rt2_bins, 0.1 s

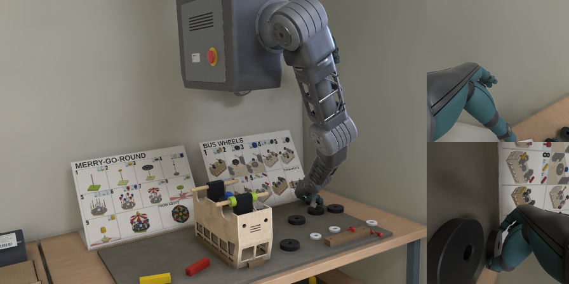R 438 199 25, 73 26 -64, -33 94 1, 34, tips 14 13 124, 17 81 125, 6 44 69, -10 40 61. L 495 190 552, 0 0 -100, -100 0 0, 96, tips 15 12 123, 21 -106 124, 4 -106 125, -13 -107 122. Base. Camera -603 -1075 589, 43 88 -19, 89 -45 -6

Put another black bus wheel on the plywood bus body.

0 128 128 135 128 128 128 202 127 122 130 127 134 130 128 128 128 128 128 128 128 128 128 128 128 128 0 128 128 128 128 128 128 128 128 128 128 128 128 128 128 128
